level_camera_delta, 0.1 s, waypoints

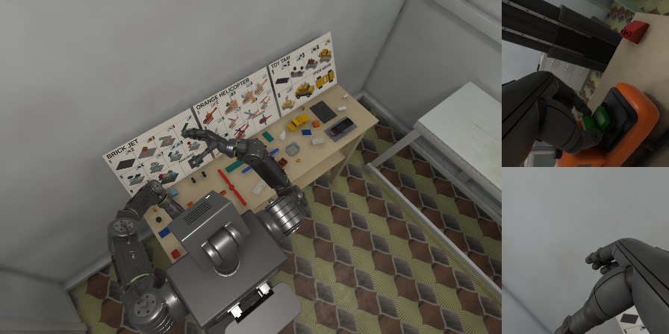R -168 867 522, -89 0 -46, -46 -17 87, 81, tips 13 -10 103, 18 89 104, 3 89 105, -11 90 102, -24 88 86. L -259 1332 440, 39 91 15, -54 10 84, 10, tips 12 -24 104, 13 -55 106, 5 -38 52, -9 -36 47, -18 -35 43. Base. Camera 1404, 2 89 46, 100 -2 0

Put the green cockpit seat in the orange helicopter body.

R500500500500500500500 L502493500498499509490t501487496i501515495m500500500r501501500l501501500 B500500500
